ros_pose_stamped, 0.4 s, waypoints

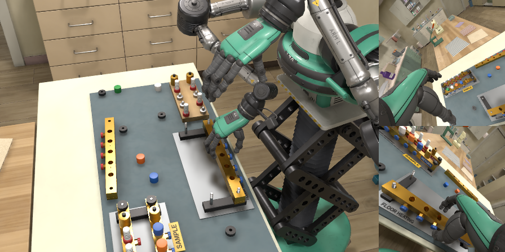R 340 64 71, 2 -3 -100, 99 -11 2, 56, tips 15 11 125, 23 82 125, 6 82 126, -10 41 61, -22 41 54. L 430 273 471, 0 0 -100, -100 0 0, 96, tips 15 12 123, 21 -106 124, 4 -106 125, -13 -107 122, -28 -104 102. Base. Camera 746 889 945, -26 -72 -65, -94 34 0
right_pose: {position: {x: 0.3399, y: 0.0644, z: 0.0713}, orientation: {x: 0.745, y: 0.667, z: -0.003, w: 0.017}}
right_gripper: {position: 0.0558}
right_thumb: {thumb_x: 0.0148, thumb_y: 0.0112, thumb_z: 0.1245}
right_index: {index_x: 0.0231, index_y: 0.0820, index_z: 0.1255}
right_middle: {middle_x: 0.0058, middle_y: 0.0819, middle_z: 0.1256}
right_ring: {ring_x: -0.0101, ring_y: 0.0412, ring_z: 0.0611}
right_little: {little_x: -0.0220, little_y: 0.0409, little_z: 0.0540}
left_pose: {position: {x: 0.4302, y: 0.2728, z: 0.4712}, orientation: {x: 0.707, y: -0.707, z: 0.001, w: 0.001}}
left_gripper: {position: 0.0960}
left_thumb: {thumb_x: 0.0150, thumb_y: 0.0120, thumb_z: 0.1231}
left_index: {index_x: 0.0211, index_y: -0.1057, index_z: 0.1242}
left_middle: {middle_x: 0.0040, middle_y: -0.1062, middle_z: 0.1253}
left_ring: {ring_x: -0.0125, ring_y: -0.1069, ring_z: 0.1215}
left_little: {little_x: -0.0281, little_y: -0.1044, little_z: 0.1022}
base: {forward: 0.0000, left: 0.0000, turn_left: 0.000}

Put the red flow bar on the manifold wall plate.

right_pose: {position: {x: 0.3401, y: 0.0648, z: 0.0716}, orientation: {x: 0.745, y: 0.667, z: -0.004, w: 0.017}}
right_gripper: {position: 0.0572}
right_thumb: {thumb_x: 0.0148, thumb_y: 0.0059, thumb_z: 0.1255}
right_index: {index_x: 0.0221, index_y: 0.0884, index_z: 0.1265}
right_middle: {middle_x: 0.0058, middle_y: 0.0704, middle_z: 0.1206}
right_ring: {ring_x: -0.0101, ring_y: 0.0411, ring_z: 0.0630}
right_little: {little_x: -0.0207, little_y: 0.0386, little_z: 0.0595}
left_pose: {position: {x: 0.4302, y: 0.2726, z: 0.4714}, orientation: {x: 0.707, y: -0.707, z: 0.001, w: 0.001}}
base: {forward: 0.0001, left: 0.0001, turn_left: 0.000}
